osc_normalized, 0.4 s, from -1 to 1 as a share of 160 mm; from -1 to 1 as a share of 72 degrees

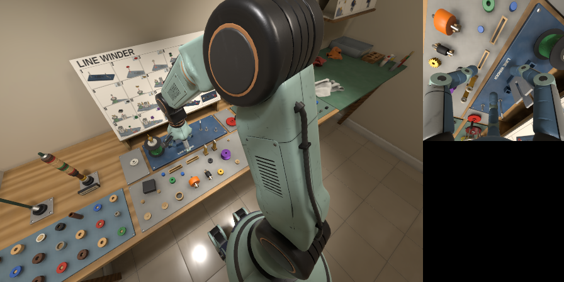R 434 72 119, 3 -1 -100, 100 -1 3, 65, tips 0 -40 147, 35 20 146, -35 20 147. Base. Camera 37 171 669, 50 -32 -80, -53 -85 0

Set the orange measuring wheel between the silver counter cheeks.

[-0.623, 0.114, -0.146, 0.006, 0.006, 0.007, 0.07, 0.000, 0.000, 0.000, 0.000, 0.000, 0.000, 0.000, 0.000, 0.000, 0.000, 0.000, 0.000]
